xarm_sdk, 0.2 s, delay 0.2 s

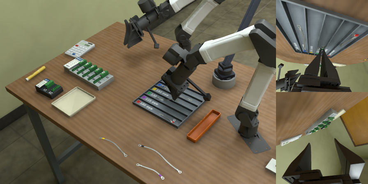R 358 -304 114, 92 14 -37, -2 95 31, 75. L 262 77 53, 30 -41 -86, 82 57 1, 5. Camera 610 959 878, -17 -75 -64, -96 28 -8
right.set_servo_cartesian([358.2, -304.0, 113.9, 139.9, 61.2, 145.0])
right.set_gripper_position(850)
left.set_servo_cartesian([261.9, 77.5, 52.7, 179.5, 30.6, 124.7])
left.set_gripper_position(58)

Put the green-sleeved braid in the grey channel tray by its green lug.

right.set_servo_cartesian([358.2, -303.9, 113.9, 139.9, 61.2, 145.0])
left.set_servo_cartesian([252.5, 94.7, 42.3, 179.7, 31.4, 124.8])
left.set_gripper_position(0)
